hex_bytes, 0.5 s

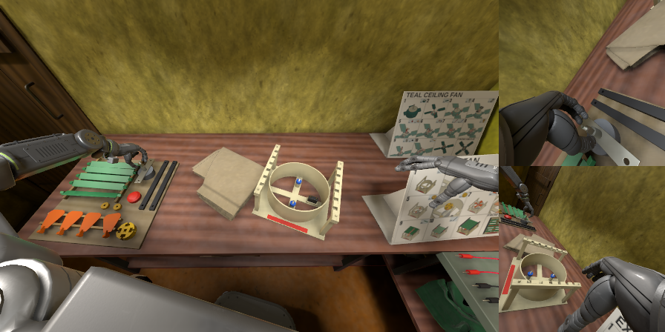R 389 335 234, -25 95 17, -45 -27 85, 81, tips 13 -10 103, 18 89 104, 3 90 105, -11 90 102, -24 88 86. L -446 528 480, 0 100 0, -41 0 -91, 28, tips 13 -19 104, 20 -59 105, 5 -59 105, -8 -34 55, -18 -33 50. Base. Head 14 49. Camera 1418, 0 75 66, 100 0 0

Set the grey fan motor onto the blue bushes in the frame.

8008008008008008000008008008008008008008008008008008008008008008008007FE881800800800A0C800800800800800800800800800800800800800800800800800800800800
